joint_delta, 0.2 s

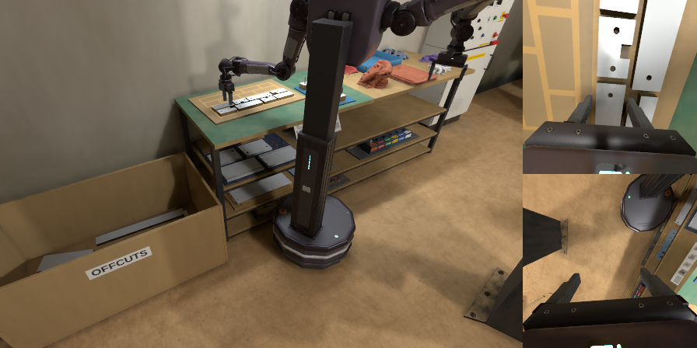R joints 14 119 -30 130 -61 13 123, 301 -412 1137, 0 0 -100, 0 100 0, 110. L joints -2 11 98 79 25 -90 35, -20 645 892, 0 0 -100, -38 -93 0, 63. Torso joints 911. Base. Camera -1300 -498 1635, 65 46 -61, 57 -82 0

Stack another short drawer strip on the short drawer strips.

L507502508479496522497500 B500500500
